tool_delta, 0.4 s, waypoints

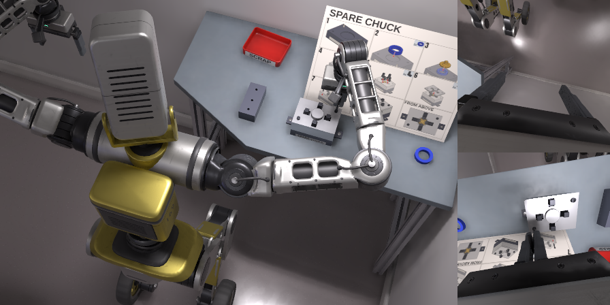R 272 1274 836, 0 100 0, -97 0 24, 4. L -475 1174 961, 0 100 0, -95 0 31, 110. Base. Camera 1408, -2 88 47, 100 2 0

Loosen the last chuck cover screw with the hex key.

R500501494500500510496 L500500500 B500500500
